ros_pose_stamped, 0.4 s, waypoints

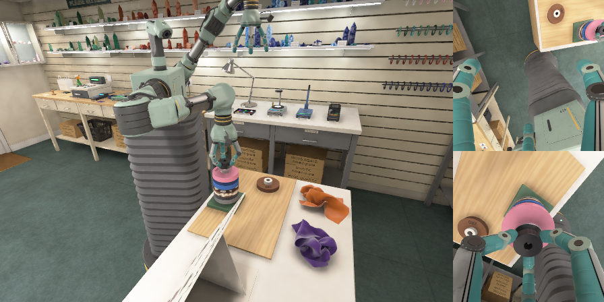R 358 -386 197, 0 0 -100, -96 27 0, 36, tips 0 -26 146, 21 14 146, -22 13 146. L 452 -31 557, 0 0 -100, 0 -100 0, 142, tips 0 82 147, 71 -41 147, -71 -41 147. Base. Camera 439 -1125 604, -9 89 -44, 100 8 -3
right_pose: {position: {x: 0.3582, y: -0.3856, z: 0.1974}, orientation: {x: 0.604, y: -0.797, z: -0.002, w: 0.000}}
right_gripper: {position: 0.0356}
right_thumb: {thumb_x: 0.0000, thumb_y: -0.0264, thumb_z: 0.1457}
right_index: {index_x: 0.0213, index_y: 0.0138, index_z: 0.1457}
right_middle: {middle_x: -0.0222, middle_y: 0.0131, middle_z: 0.1457}
left_pose: {position: {x: 0.4522, y: -0.0315, z: 0.5573}, orientation: {x: -1.000, y: 0.000, z: 0.001, w: 0.001}}
left_gripper: {position: 0.1421}
left_thumb: {thumb_x: 0.0000, thumb_y: 0.0820, thumb_z: 0.1466}
left_index: {index_x: 0.0711, index_y: -0.0410, index_z: 0.1465}
left_middle: {middle_x: -0.0711, middle_y: -0.0410, middle_z: 0.1465}
base: {forward: 0.0000, left: 0.0000, turn_left: 0.000}

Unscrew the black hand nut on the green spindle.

right_pose: {position: {x: 0.3586, y: -0.3843, z: 0.1980}, orientation: {x: 0.921, y: -0.390, z: 0.000, w: 0.000}}
right_gripper: {position: 0.0208}
right_thumb: {thumb_x: 0.0000, thumb_y: -0.0112, thumb_z: 0.1395}
right_index: {index_x: 0.0022, index_y: 0.0013, index_z: 0.1356}
right_middle: {middle_x: -0.0026, middle_y: 0.0015, middle_z: 0.1357}
left_pose: {position: {x: 0.4523, y: -0.0311, z: 0.5572}, orientation: {x: -1.000, y: 0.000, z: 0.000, w: 0.000}}
